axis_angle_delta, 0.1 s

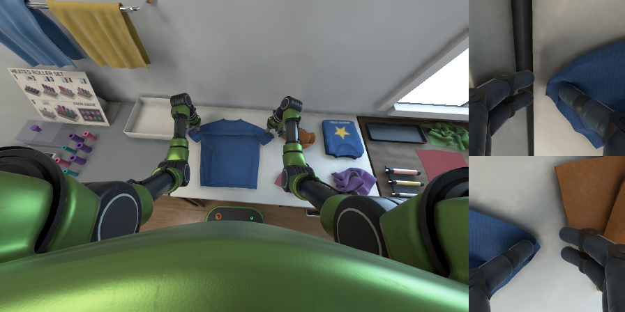R 600 -218 803, 0 -24 -97, 10 -97 24, 27, tips 0 -22 145, 12 21 147, -12 21 147. L 597 301 805, 0 41 -91, -8 -91 -40, 25, tips 0 21 144, 12 -21 146, -12 -21 146. Base. Head 3 66. Camera 93 3 1600, 41 2 -91, 5 -100 0

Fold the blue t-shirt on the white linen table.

right position: 0.0 0.0 0.0; rotation: -0.81 0.57 0.10 0.1; gripper: 2.9; thumb: 0.0 -0.3 0.1; index: 0.0 0.0 0.0; middle: 0.0 0.0 0.0
left position: 0.0 -0.1 -0.2; rotation: 0.50 0.83 -0.26 0.1; gripper: 3.3; thumb: 0.0 0.8 0.3; index: 0.0 0.0 0.0; middle: 0.0 0.0 0.0
base: 0.0 0.0 0.0
